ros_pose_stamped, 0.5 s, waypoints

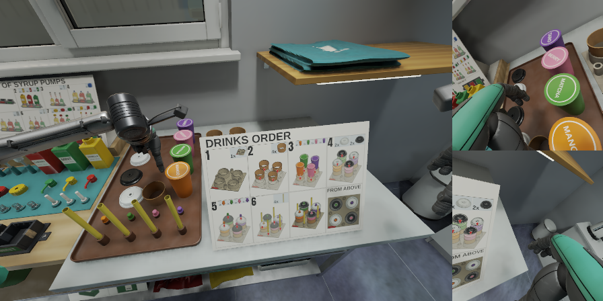R 426 -284 235, 0 0 -100, 89 -46 0, 96, tips 15 -12 123, 21 106 124, 4 106 125, -13 107 122, -28 104 102. L 451 338 153, 1 1 -100, -72 -69 -1, 88, tips 15 5 124, 24 -98 125, 6 -99 125, -10 -40 66, -22 -39 59. Base. Camera 153 24 482, 73 23 -64, 27 -96 -4
right_pose: {position: {x: 0.4262, y: -0.2843, z: 0.2347}, orientation: {x: 0.853, y: 0.522, z: -0.001, w: 0.000}}
right_gripper: {position: 0.0960}
right_thumb: {thumb_x: 0.0150, thumb_y: -0.0120, thumb_z: 0.1231}
right_index: {index_x: 0.0211, index_y: 0.1056, index_z: 0.1242}
right_middle: {middle_x: 0.0040, middle_y: 0.1063, middle_z: 0.1253}
right_ring: {ring_x: -0.0125, ring_y: 0.1067, ring_z: 0.1216}
right_little: {little_x: -0.0281, little_y: 0.1044, little_z: 0.1022}
left_pose: {position: {x: 0.4513, y: 0.3382, z: 0.1526}, orientation: {x: -0.920, y: 0.393, z: -0.005, w: 0.005}}
left_gripper: {position: 0.0884}
left_thumb: {thumb_x: 0.0147, thumb_y: 0.0051, thumb_z: 0.1238}
left_index: {index_x: 0.0239, index_y: -0.0981, index_z: 0.1249}
left_middle: {middle_x: 0.0059, middle_y: -0.0986, middle_z: 0.1255}
left_ring: {ring_x: -0.0098, ring_y: -0.0402, ring_z: 0.0656}
left_little: {little_x: -0.0218, little_y: -0.0395, little_z: 0.0591}
base: {forward: 0.0000, left: 0.0000, turn_left: 0.000}

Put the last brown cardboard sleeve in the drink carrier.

right_pose: {position: {x: 0.4260, y: -0.2841, z: 0.2345}, orientation: {x: 0.853, y: 0.521, z: -0.001, w: 0.001}}
left_pose: {position: {x: 0.4006, y: 0.3563, z: 0.0734}, orientation: {x: -0.939, y: 0.344, z: -0.002, w: 0.002}}
left_gripper: {position: 0.0885}
left_thumb: {thumb_x: 0.0147, thumb_y: 0.0050, thumb_z: 0.1238}
left_index: {index_x: 0.0239, index_y: -0.0983, index_z: 0.1249}
left_middle: {middle_x: 0.0059, middle_y: -0.0987, middle_z: 0.1254}
left_ring: {ring_x: -0.0098, ring_y: -0.0402, ring_z: 0.0652}
left_little: {little_x: -0.0216, little_y: -0.0395, little_z: 0.0591}
base: {forward: 0.0002, left: -0.0001, turn_left: 0.000}
